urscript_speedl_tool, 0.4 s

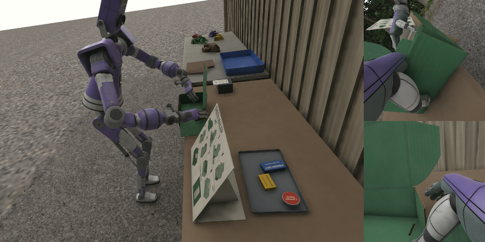R 2 704 1161, 32 67 67, 94 -32 -13, 96, tips 16 -12 123, 21 106 124, 4 106 125, -13 107 122. L -2 727 1426, 49 86 -15, 8 13 99, 4, tips 13 -42 122, 20 -60 125, 4 -61 125, -13 -63 121. Base. Camera 1532, -7 53 84, 99 13 0

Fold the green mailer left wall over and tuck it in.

speedl(in_tool([0.027, 0.012, 0.089, 0.00, 0.00, 0.00]), a=5) # right
rq_move(0) # right
set_thumb([0.000, 0.000, 0.000]) # right
set_index([0.000, 0.000, 0.000]) # right
set_middle([0.000, 0.000, 0.000]) # right
set_ring([0.000, 0.000, 0.000]) # right
speedl(in_tool([0.000, 0.000, 0.000, 0.00, 0.00, 0.00]), a=5) # left
rq_move(255) # left
set_thumb([0.000, 0.000, 0.000]) # left
set_index([0.000, 0.000, 0.000]) # left
set_middle([0.000, 0.000, 0.000]) # left
set_ring([0.000, 0.000, 0.000]) # left
set_base([0.000, 0.000, 0.000])
